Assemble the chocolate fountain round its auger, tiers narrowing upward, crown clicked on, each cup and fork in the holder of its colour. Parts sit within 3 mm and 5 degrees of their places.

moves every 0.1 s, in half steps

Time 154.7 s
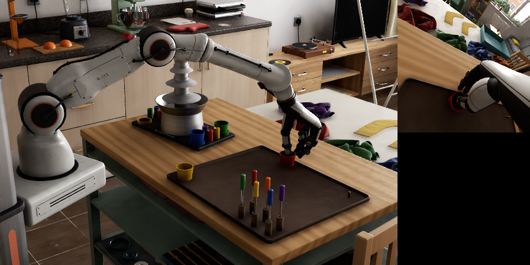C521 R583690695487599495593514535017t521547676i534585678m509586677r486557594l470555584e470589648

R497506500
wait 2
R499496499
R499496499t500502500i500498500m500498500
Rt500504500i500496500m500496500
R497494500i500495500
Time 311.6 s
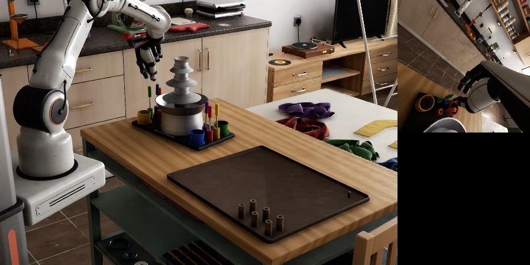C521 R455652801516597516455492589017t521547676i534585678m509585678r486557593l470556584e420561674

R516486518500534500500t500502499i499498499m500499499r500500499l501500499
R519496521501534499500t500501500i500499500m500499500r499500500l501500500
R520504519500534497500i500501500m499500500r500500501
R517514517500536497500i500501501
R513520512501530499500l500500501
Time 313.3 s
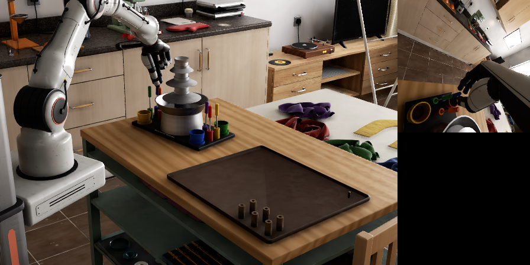C521 R460662807522597508496493600015t521548676i533585679m509584678r486557594l470555585e417563679

R500526497
R500520497
R500512497
hold
hold
hold
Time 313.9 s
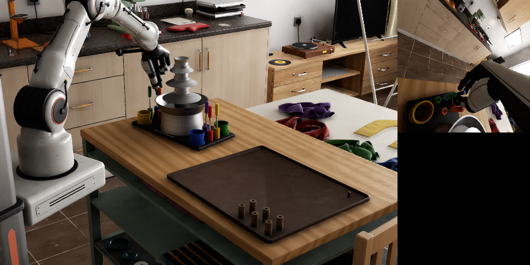C521 R460666807522597508496493600015t521548676i533585679m509584678r486557594l470555585e417565680

Rt500505500i500494499m500495500
hold
Ri500494500m500495500
Rt500504500i500496500m500495500
Rt500499500i500495500m500494500
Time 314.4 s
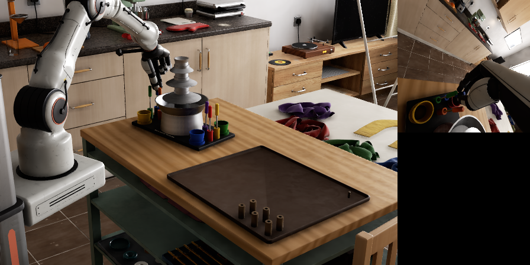C521 R460666807522597508496493600005t521552677i534578678m509578679r486557594l470555585e417565680

Rt500502499i500499499m500499499
Rt501506498i499498499m499499498r500500498l500500498
Rt501511497m499499498r500500496l501500496
Ri499497499m499497498r500500496
Ri499496499r500500496l501501496
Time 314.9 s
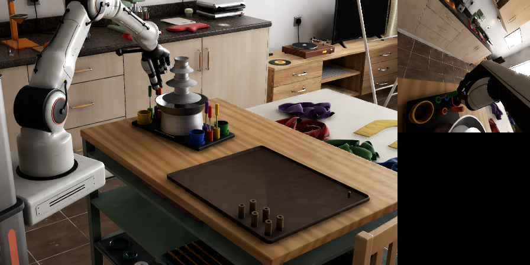C521 R460666807522597508496493600003t522554676i534578678m508578677r486557590l470556581e417565680

Rt500507498i499495498m500496498r500500496l501501496
Rr500500496
Rm500496499r500501496l500501497
R498498496t500505498i499497499m500497499r499501496l500501497
R494500492t500504499m500498499r499501496l500501497
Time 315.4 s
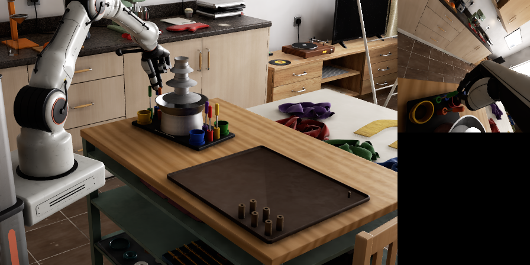C521 R460667806522597508496493600003t521554676i533577678m509578678r486557584l470558576e417565680

R494500492t500503499i500498499m500498499r499502498l500501498
Ri500498500m500499500l500501500
Rt500503499r500501501l500500502
R500498497r500500502l501499502
Rt500502499r500500503l501499502
Rt500499500i500501500m500501500
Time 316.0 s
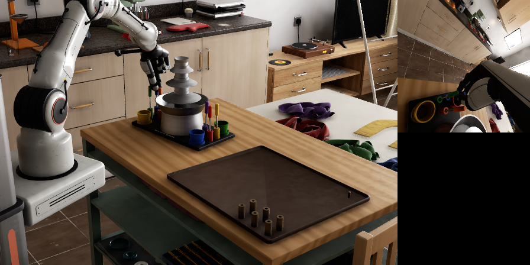C521 R459667806522597508496493600003t521553676i534577678m509578678r486559585l469558577e417564679

Rr500500501
Rt500499500
Ri500501500m500501500
R500498497t500499500i500501500
Rt500499500
Rt500498500i500501500m500501500
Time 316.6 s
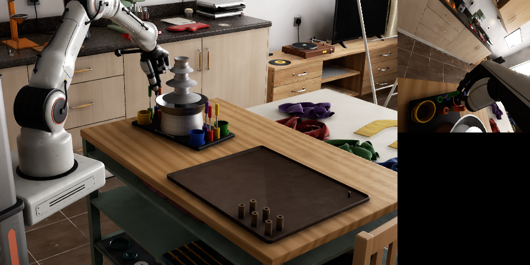C521 R459667806522597508496493600007t521551676i534579678m509580678r486559586l470557577e417564679

Ri500501500
hold
Rt500499500i500501500m500501500
Ri500501500
Rm500501500
Ri500501500m500501500
Rt499497501i500501500
Rm500501500
Ri500501500
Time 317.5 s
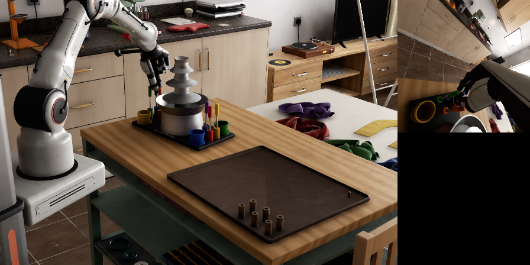C521 R459667806522597508496493600014t520547677i534582678m509582678r486559586l470557577e417564679

Rt500498500m500501500
Ri500501500
Ri500501500m500501500
hold
Ri500501500m500501500
hold
Ri500501500m500501500
hold
Ri500501500m500501500
hold
R500496494501506499500t501503500r500499508l501498507
R498496490503518500500
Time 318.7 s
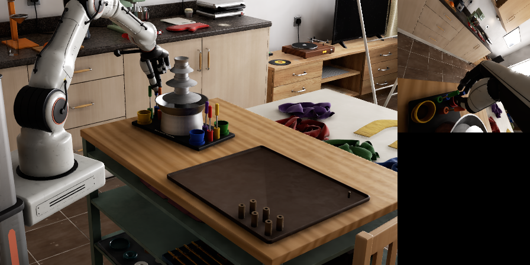C521 R459667805523597507499493600017t521546677i534584678m509585678r486558590l470556581e416564679

R497494489503518500500
Rl500500502
hold
R501498499500502500500
hold
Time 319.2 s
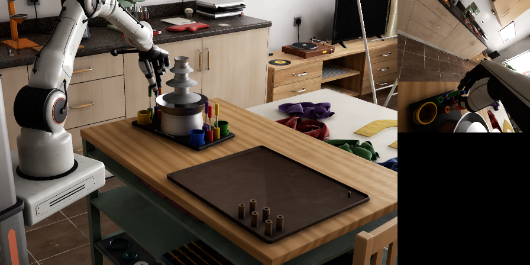C521 R459666805523597507506492599015t521548677i534584678m509585678r486558594l470555585e415562678

R500496497500500500500
Rt500506500i500494500m500494500
hold
Rt500506500i500494500m500494500
Rt500505500i500493500m500494500
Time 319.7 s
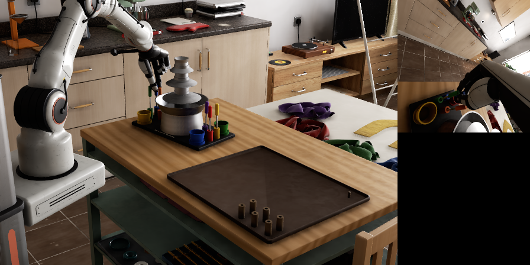C521 R459666804523597507506492599005t521553677i534579679m509579679r486558594l470555585e415562678

Rt500502499i499498499m500499499
Rt501505498i499497498m500498498r500500499l500500499
Rt501510496i498497498m500497497r500500496l501500496
Rt501511496i499495498m500495497l501501496
Rm500495498r500500496l501501496
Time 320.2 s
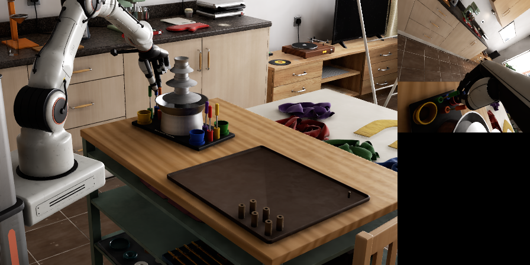C521 R459666804523597507506492599002t521555676i534578678m509579677r486558590l470556581e415562678

Rt501509497r500500496l501501496
Rr500500496
Rr500501496l501501497
Rr500501496l500501497
R501498499t500507499i499496499m499497499r499501496l500501497
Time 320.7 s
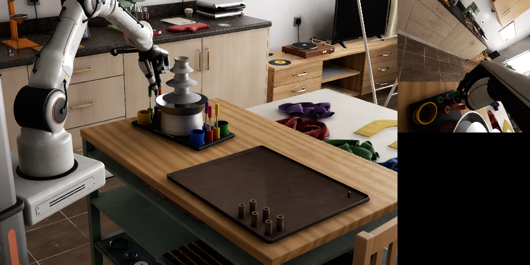C521 R459666804523597507506492599002t522555676i534577678m509578678r486558584l470558576e415562678

R501500501t500505499i499497499r499501496l500501497
R502500504t500504499m500498499r499502498l500501498
R500500506t500503499i499498499r500502500l500501500
Rm500498499r500501502l500499502
Rt500503499r500499503l501499503
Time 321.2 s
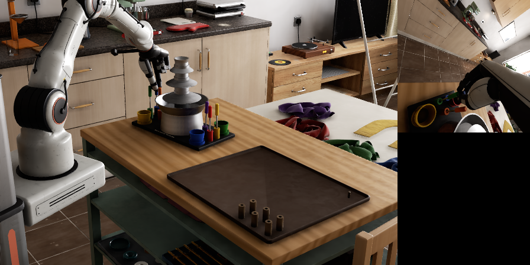C521 R459666806523597507506492599003t521554677i534578678m509579678r486560582l469559574e415563679

Rt500502499r500499503l501499503
Ri500499499r500499503
Ri500499500l501499502
Rm500499500r500499502
Rl501499502
hold
Rr500500501l500500501
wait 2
Rt501499500i500501500m500501500
hold
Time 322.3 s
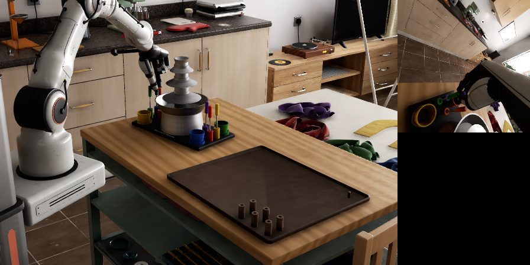C521 R459666806523597507506492599004t521553676i534578678m509580678r486558588l469556580e415563679

hold
Rt500499500i500501500m500501500
hold
R500498497t500499500i500501500
Rt500499500i500501500
Rt499498500
Rt499498500i500501500m500501500
Rt499498500i500501500
hold
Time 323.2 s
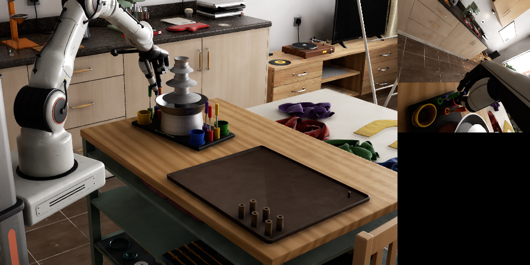C521 R459667806523597507506492599010t521550676i534581678m509582678r486558588l469556580e415563679

Rt500499500i500501500m500501500
Ri500501500
Rt500497500
Ri500501500m500501500
Rt500497500
Rt500498500i500501500
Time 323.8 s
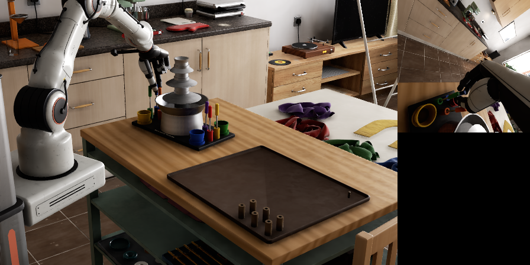C521 R459667806523597507506492599015t520546676i534582678m509583678r486558588l469556580e415563679

Ri500501500m500501500
hold
Ri500501500
Rm500501500
Ri500501500
hold
Ri500501500m500501500
hold
Ri500501500
R503494497m500501500
R503470497i500501500
R500444497500498500500
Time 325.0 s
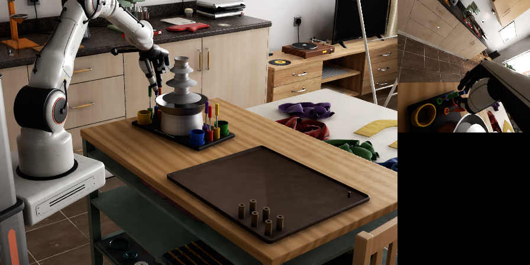C521 R459665806523597507506492599019t520545676i534585678m509586678r486558588l469556580e415563679

R497440494500488500500i500501500m500501500
R497452492500476500500
R494468489500468500500i500501500
R491478486499464501500m500501500
R487486485500462503500i500501500
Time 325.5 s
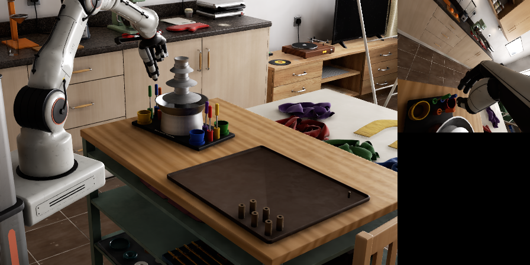C521 R457653804522597511483492598020t520545676i534586678m509587678r486558588l469556580e416559675

R485492483500462503500
R487502485500462503500i500501500m500501500
R491512486500464503500
R496518490500468503500i500501500
R498518493499476501500m500501500
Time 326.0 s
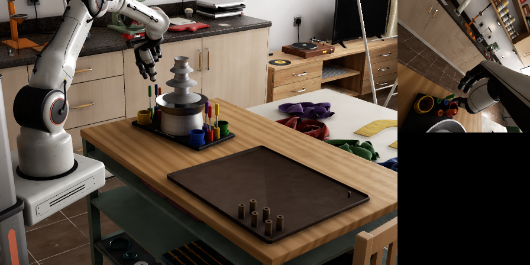C521 R454654802517597517454492588021t520545676i534587678m509588678r486558588l469556580e420562675

R501512496499486501500i500501500
hold
Ri500501500m499501500
hold
R500500497t501501500i499498500m500497499r500499506l501499505
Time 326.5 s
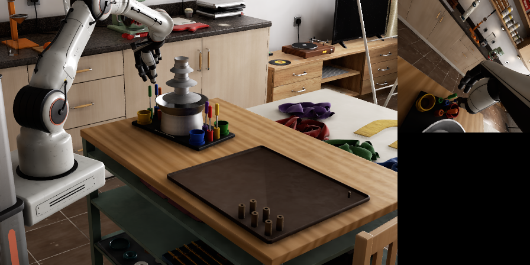C521 R454656801515597518446492584023t520545676i534589678m508590678r486558588l469556580e422563677

R500510494i499499500m501498499
R498524493t501502499i499498499m501498499r500500502l501500502
R500530494t500503500i500497500m500497500r500500501l500500501
R500530494t500501500i500499500m500499500r500500499l500500499
R501528496r500500499l500500499
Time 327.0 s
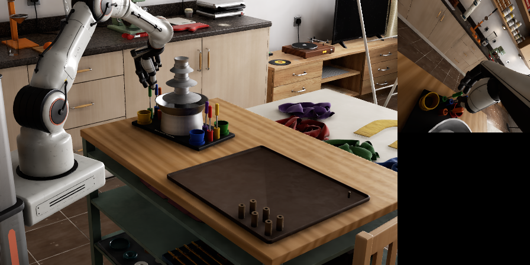C521 R454664801515597518446493584017t521548676i533586678m509586678r486557593l470555584e423565678

R500524497t500501500i500499500m500499500r500500501l500500501
R500514497m500499500r499500500l501500500
R500502497503500500500t500499500i500499500r500500502l500500502
R500496497t500501500i500499500r499500500l501500500
Rt500500501r500500501l500500501
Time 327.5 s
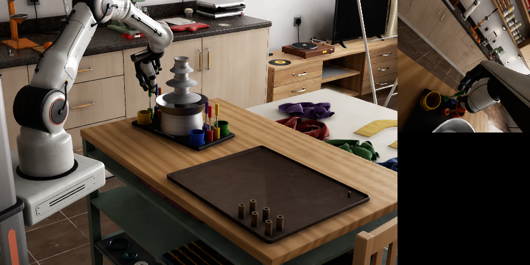C521 R454666801515597519447492584015t521548676i533584678m509585678r486557593l470555584e423565678

Rt500502500m500499500r500500499l501500500
Rt500502500i500496500m500497500r500500501
Rt500505500i500495500m500496500
Ri500495500m500496500
Rt500504500i500495500m500496500
